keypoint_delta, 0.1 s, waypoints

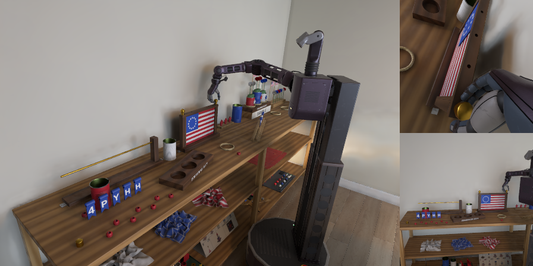R 125 434 1719, 37 91 19, -80 42 -43, 32, tips 13 17 105, 17 61 105, 3 62 106, -11 62 102, -23 64 92. Base. Camera 701, 1 37 93, 100 -3 0

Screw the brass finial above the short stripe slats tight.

R528500477422499573469502521t500500500i500500500m500500500r500500500l500500500 B500500500
